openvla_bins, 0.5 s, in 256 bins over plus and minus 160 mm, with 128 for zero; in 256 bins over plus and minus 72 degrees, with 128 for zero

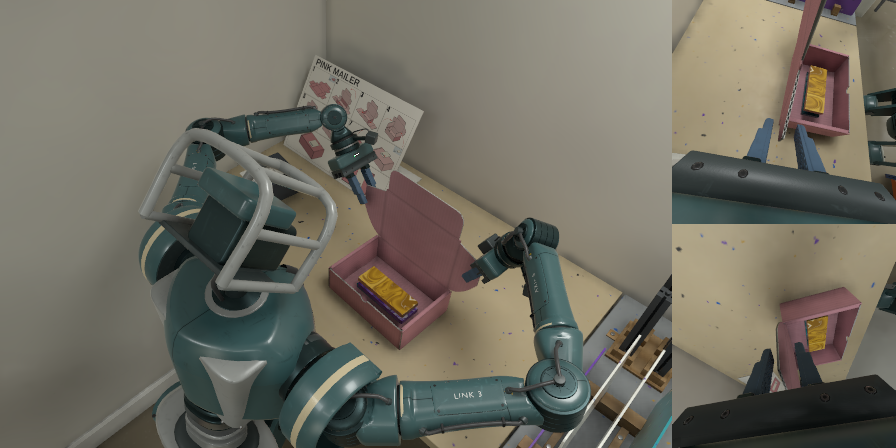R 297 103 1168, -32 38 87, -75 46 -48, 31. L 80 -70 1341, 41 88 22, -74 47 -48, 30. Base. Camera 1089, 1 -70 -71

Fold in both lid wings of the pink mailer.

128 128 129 128 128 128 0 128 129 128 128 127 128 3 128 128 128
